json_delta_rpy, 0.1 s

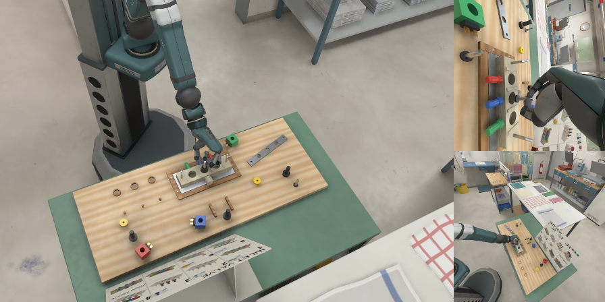R 514 -348 86, 2 -55 -84, 100 -3 5, 0, tips 18 35 106, 19 53 108, 6 43 67. Base. Camera 791 -979 1264, -17 51 -84, 90 44 8

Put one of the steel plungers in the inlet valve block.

{"arm": {"position": {"x": 0.0, "y": -0.1, "z": -3.5}, "rotation": {"roll": 0.1, "pitch": -0.1, "yaw": -0.1}}}
